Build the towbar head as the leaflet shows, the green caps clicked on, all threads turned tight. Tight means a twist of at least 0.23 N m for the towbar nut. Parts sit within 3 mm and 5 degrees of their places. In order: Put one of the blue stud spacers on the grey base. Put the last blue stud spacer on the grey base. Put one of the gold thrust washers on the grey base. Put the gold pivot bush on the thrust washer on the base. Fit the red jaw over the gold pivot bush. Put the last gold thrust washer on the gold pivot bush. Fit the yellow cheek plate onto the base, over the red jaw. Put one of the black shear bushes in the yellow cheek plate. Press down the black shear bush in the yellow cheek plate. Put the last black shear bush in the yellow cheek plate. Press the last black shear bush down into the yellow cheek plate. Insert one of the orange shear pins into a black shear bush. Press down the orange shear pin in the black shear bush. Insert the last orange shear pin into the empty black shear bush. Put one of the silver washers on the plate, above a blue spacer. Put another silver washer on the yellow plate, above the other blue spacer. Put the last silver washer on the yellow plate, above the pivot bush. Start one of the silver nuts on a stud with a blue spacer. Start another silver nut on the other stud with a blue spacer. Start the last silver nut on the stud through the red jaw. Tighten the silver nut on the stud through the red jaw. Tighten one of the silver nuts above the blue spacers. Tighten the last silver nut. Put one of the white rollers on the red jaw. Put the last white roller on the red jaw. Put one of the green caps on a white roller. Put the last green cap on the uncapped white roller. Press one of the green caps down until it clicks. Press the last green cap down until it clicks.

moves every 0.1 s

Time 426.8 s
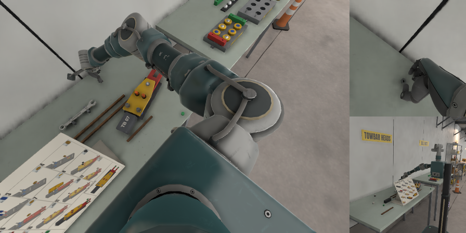C570 R391655370500600500425500566017t517524607i517570608m507543574r490541566l479539559e481568336 E451569

hold
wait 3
R501498497
hold
hold
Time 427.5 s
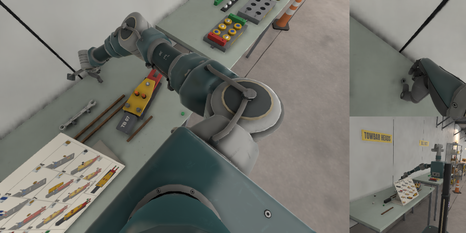C570 R391654370500600500425500566017t517524607i517570608m507543574r490541566l479539559e481567336 E451569

hold
R501503499500496500500
R501506499500492500500
R501507498500490500500
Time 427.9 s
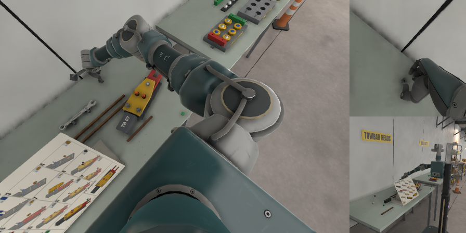C570 R391656370500600500420500560017t517524607i517570608m507543574r490541566l479539559e482569336 E451569

R501507498500491500500
R501508498500494501500
R501509497
R501508497
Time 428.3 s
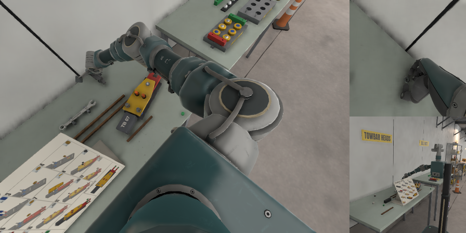C570 R391660370500600500416500554017t517524607i517570608m507543574r490541566l479539559e482573335 E451569

R500505498
R501503498
hold
hold
Rt500505499i500495500
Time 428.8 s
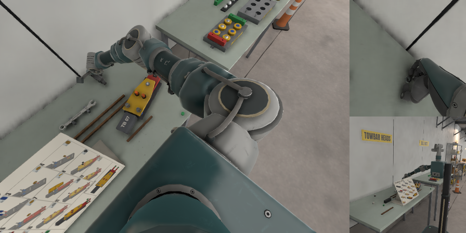C570 R391661370499600500416500554017t517524607i517570607m507543574r490541566l479539559e482574334 E451569

hold
hold
R501500498i500496501
Ri500496501
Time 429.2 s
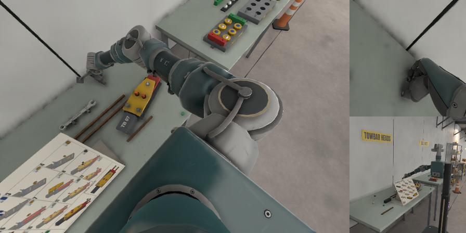C570 R391661370499600500416500554009t517529606i518565607m507543574r490541566l479539559e482574334 E451569

Rt500501500i500496500
Rt500503500i500495500
Rt500504500i500495500
Rt500503500i500498500
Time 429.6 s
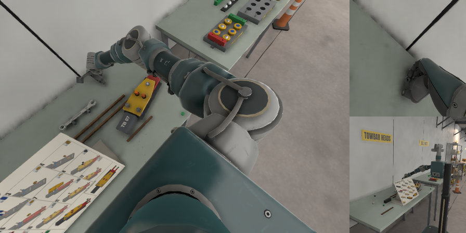C570 R391661371499600500416500554006t517531606i518560608m507543574r490541566l479539559e482574334 E451569

Rt501501499i500499499m500500499
Rt501503498i501497498m500500497r500500498l500500498
Rt501505497i501495497r500500497
Ri501495498m500500497l501500497
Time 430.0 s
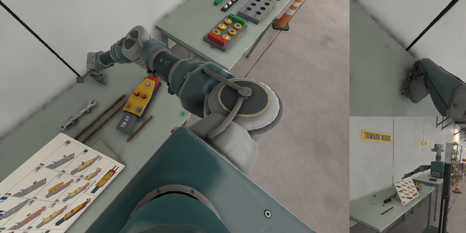C570 R391661371499600500416500554005t518532606i518560607m507544572r490541564l478540558e482575334 E451569

R501500497t500505498i501494498m500500497r500500497
Rm500500497r500500497l501501498
Rm500500497l500501498
Rm500500497r500500497l500500498
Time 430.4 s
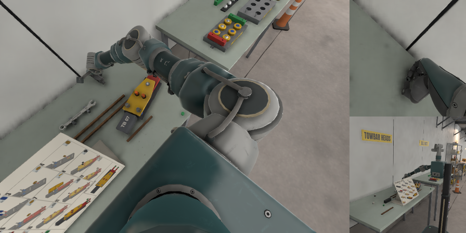C570 R391661371499600500416500554004t518532606i518561607m507544568r490541561l479540555e481575334 E451569

Rm500500497l500500498
hold
Rm500500497r500501498l500501498
hold
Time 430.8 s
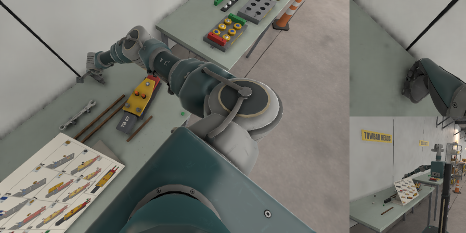C570 R391661371499600500416500554004t518532606i518560607m507544565r490541558l479541552e481575334 E451569

R501498497
R501495497m500501499r499501498l500501499
R501492498
R501489498
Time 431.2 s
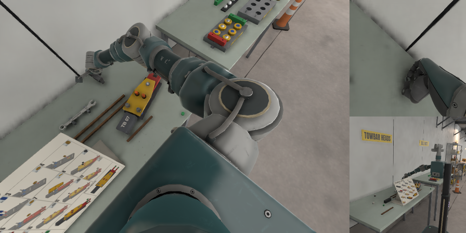C570 R391659370500600500416500554005t518533606i518560608m507544563r490542556l478542551e482573335 E451569

R504485498
R507479497
R519477496
R538479492500501500500
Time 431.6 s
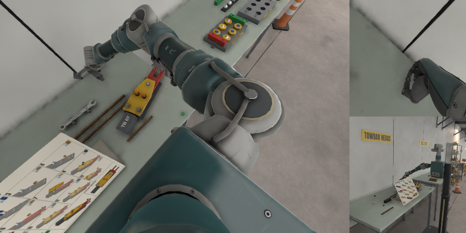C570 R396652369500600500416500554005t518533606i518560608m507545563r490542556l478542551e487565340 E451569

R552483490
R557486488500501500500
R557489488
R556490488500501499500
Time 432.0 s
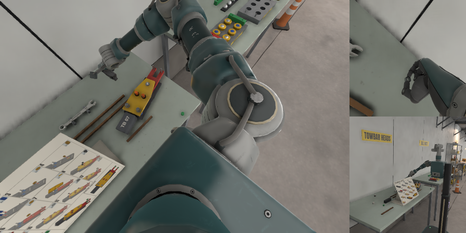C570 R419646365499600500417499555005t518533606i518560608m507545563r490542556l478542551e509555351 E451569

R556489488
R556489488
R557490489499501499500
R557490489e558499498
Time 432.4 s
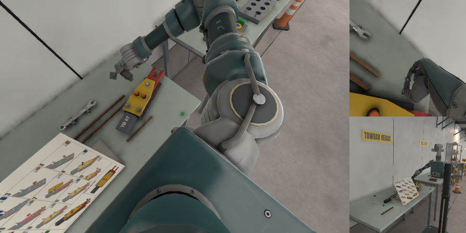C570 R443642361500600500418500557005t518533606i518560608m507545563r490542556l478542551e532552354 E451569

R556490489500501500500i501493497r500501500e560500494
R555491489e558500489
R546498490e548502488
R532508493e529504491
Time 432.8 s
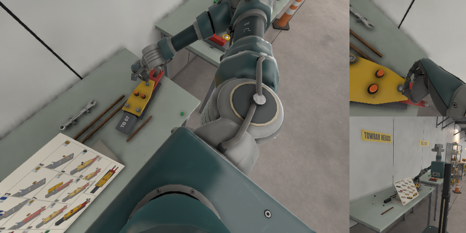C570 R463640358499600500418499557005t518532606i518560608m507545563r490543556l478542551e555552351 E451569

R518514495e515509494
R506508498e507508497
R501502499500501499500
R500499499
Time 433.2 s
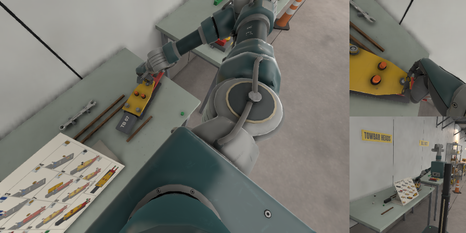C570 R466643357500600500418500558005t518532606i518560608m507545563r490543556l478542551e560555349 E451569

R500499499500500500500
hold
hold
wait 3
R499500498
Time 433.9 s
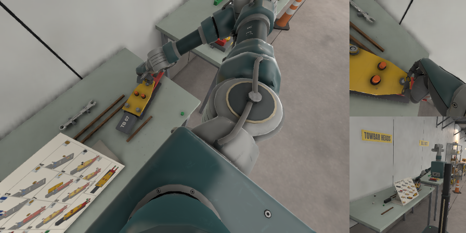C570 R466643357500600500418500558005t518532606i518560608m507545563r490543556l478542551e560555349 E451569

hold
Rt499504498i502493496
R500499499
hold
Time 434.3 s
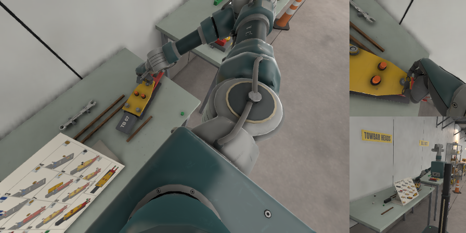C570 R466643357500600500418500558005t517533606i519560608m507545563r490543556l478542551e559555349 E451569

hold
R501502499501500503500
R501504499502500505500
R502505498502500504500
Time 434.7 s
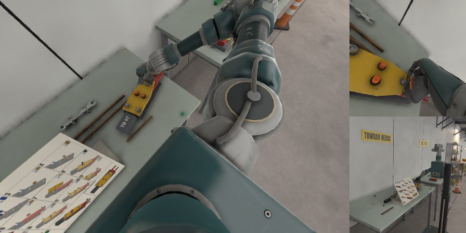C570 R466644358497600501418497558005t517533606i519560608m507545563r490543556l478542551e560556349 E451569

R501503498
R500502499
R499502499
R500502499
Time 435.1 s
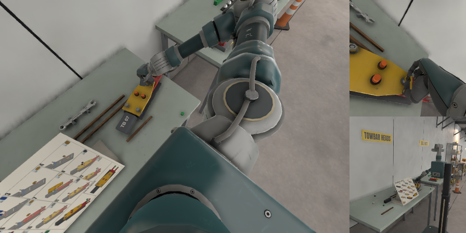C570 R466646358495600502418495558005t517533606i519560608m507545563r490543556l478542551e560557349 E451569

R500502498
R500503498
R500503499
R500502499
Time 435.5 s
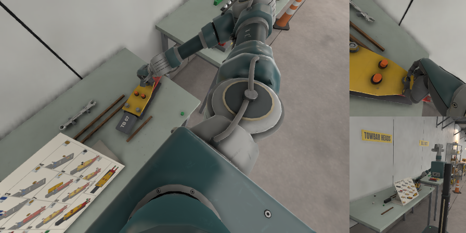C570 R466647358495600502418495558005t517533606i519560608m507545563r490543556l478542551e560558349 E451569

R500502498
hold
hold
R500500499
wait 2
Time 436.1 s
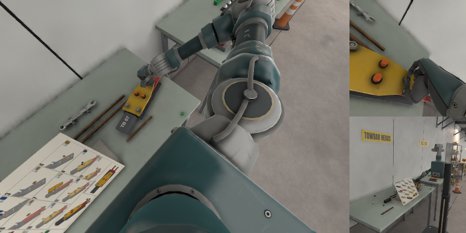C570 R466648358495600502418495558005t517533606i519560608m507545563r490543556l478542551e560558349 E451569

R501500498500519500500
R501500498500538500500
R501500498501547500500
R501499498501548500500e462513508
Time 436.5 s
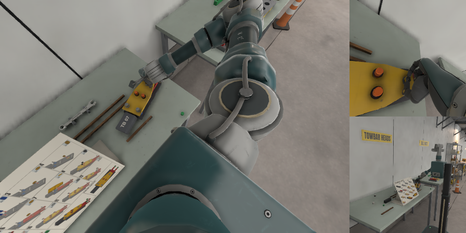C570 R466648357496600503450495586005t517533606i519560608m507545563r490543556l478542551e553562351 E451569

R501499497501548500500
R500499497501548499500t501504498i500493496
R500499497501547499500
R500499497501544499500
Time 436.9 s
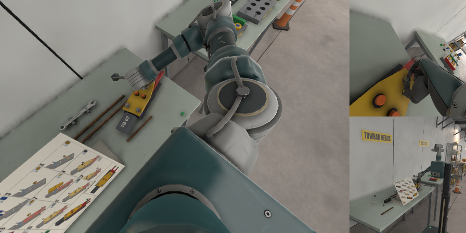C570 R467648357499600505516495599005t517532606i518560608m507545563r490543556l478542551e536569352 E451569

R501499497500529500500
R501499498500512500500
hold
hold
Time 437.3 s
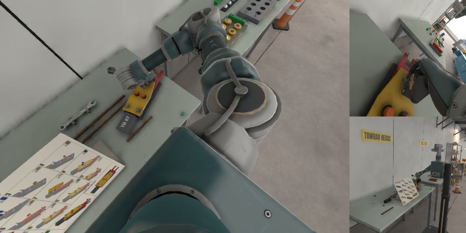C570 R467648357501600505541495591005t518532606i518560608m507545563r490543556l478542551e530571352 E451569

Rt500503499i501494497
Rt500501499i500498499
Rt500499500i500501500
Rt500498500i500502500
Rt500497500i500502500
Rt500497500i500502500
Rt499495501i499506500m500500502r500499501l500499501
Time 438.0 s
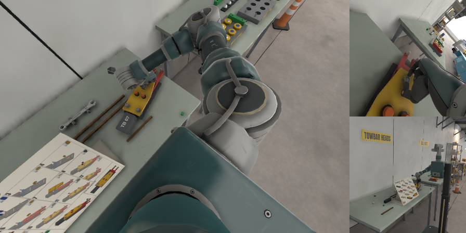C570 R467648357501600505541495591010t518529606i518563608m507545563r490543556l478542551e530571352 E451569

Rt499495500i499507500m500499506r500498504l500500503
Rm500498507r500499504l500499504
Rm500499507r500499507l501497504
R500498498m499500505l501498505
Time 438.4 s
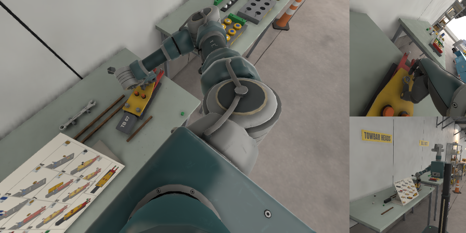C570 R467648357501600505541495591016t517525606i517570608m507543571r490541562l478539556e530571352 E451569

R500493498500497500500m499501504r500499505
R500488499500494500500r500500502
R500488499500489500500m500500501r500500502l500500502
R500492499500486500500r500500501
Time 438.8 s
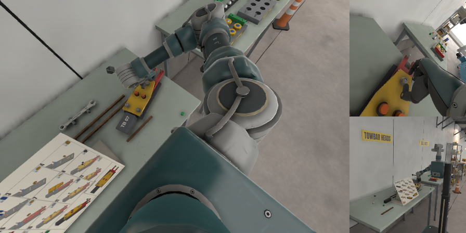C570 R467644357500600505530495595017t517524606i517570608m506544574r490540566l478539559e533569352 E451569

R500495499500484500500
R500496499500484500500
R500495498500484500500
R500495499500484500500
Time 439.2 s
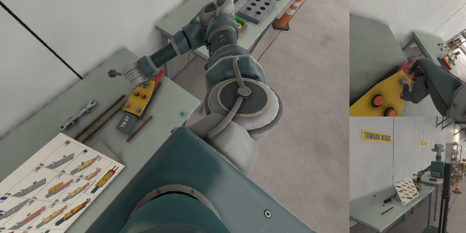C570 R467642357499600505507495600017t517524606i517570608m506543574r490540566l478539560e538566353 E451569

R500496499500484500500
R500496498500485501500
R500497498500490501500
hold
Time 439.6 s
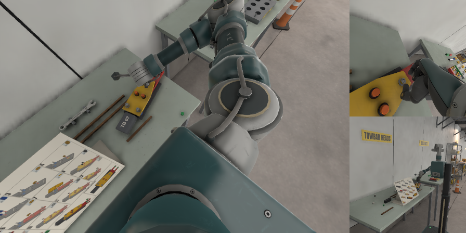C570 R467641357498600505489495599017t517524606i517570608m506543574r490540566l478539560e544564352 E451569

hold
hold
Rt500498504i499503505
Rt501489513i498514514
Rt500475517i498527516
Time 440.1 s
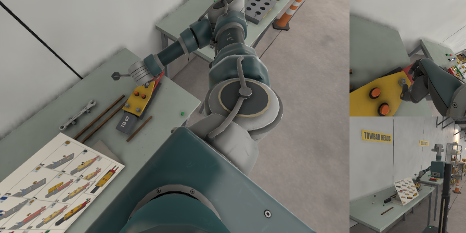C570 R467641357498600505490495599022t517521611i516575615m506543574r490540566l478539560e544564352 E451569

Rt499468512i500530509
hold
Rt498488500i501509499
Rt498495499
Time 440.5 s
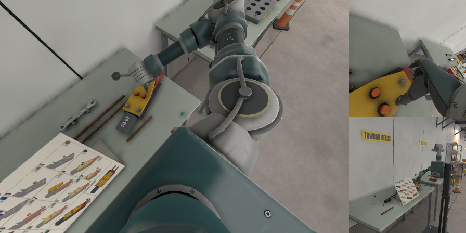C570 R467641357498600505490495599070t516490624i516605624m506543574r490540566l478539560e544564352 E451569

hold
hold
Rt500499500
hold
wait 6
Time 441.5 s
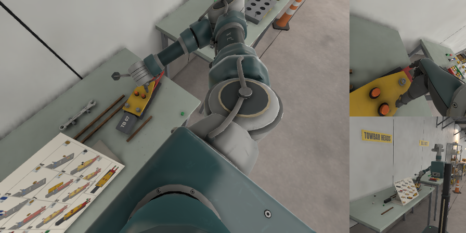C570 R467641357498600505490495599072t515488623i516606624m506543574r490540566l478539560e544564352 E451569

R500497499500493500500t500504501i499492502
R500495499499486499500t500509502i499487502
R501494499499483499500t500514501i500484501
R501494499499483500500t500512501i500488500
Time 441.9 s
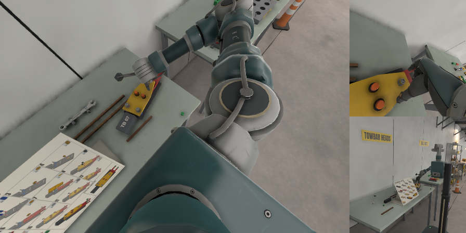C570 R467640357498600503471496596052t515499626i515590626m506543574r490540566l478539560e549562352 E451569

R500494499499483500500i500490500
R499494499499483500500t500506499i500488500
R499494499499482500500t500509499i500488500
R500494499500482500500t500510500i500489500
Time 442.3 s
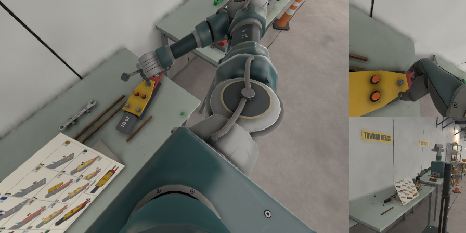C570 R466637357498600502448497585036t515509624i515577626m506543574r490540566l478539560e556559350 E451569

R500494499500483499500t500510500i500489500e515492496
R500495498499483499500t500511500i500495500e511492496
R499498498499483499500t500509500i500494500e511492497
R499502499499483500500t500510500
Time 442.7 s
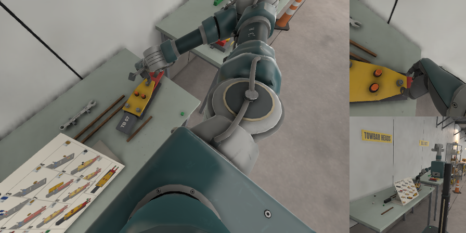C570 R466636357499600501428499569020t515520625i515569626m506543574r490540566l478539560e561556349 E451569

R500504499499483500500t500501499i500494499l501500499
R500504499500483499500t501506499i501491498m500500498r500500498l501500498
R500505498500485499500t500503500i499500500m500500501r500500499l501500500
R500506498500487499500t500503500i500499500m500500501
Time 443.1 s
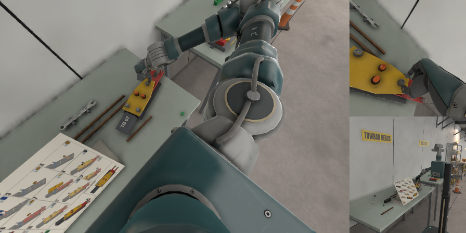C570 R466639357500600500414500551012t515526624i515564625m506543573r490540565l479539559e563555348 E451569

R501504499500492500500t499500501i499504501r500500501l500500501
R500501499500497500500t500501500i500502500
R500500498
R500500498
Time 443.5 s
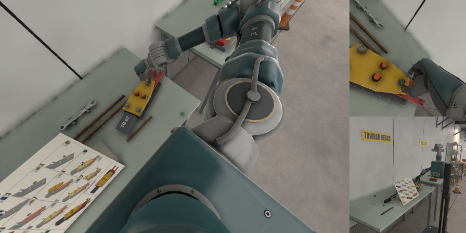C570 R466639357500600500412500547013t515527624i515566625m506543574r490540566l479539560e563555348 E451569

hold
hold
R500503498
R500506498
R500507498
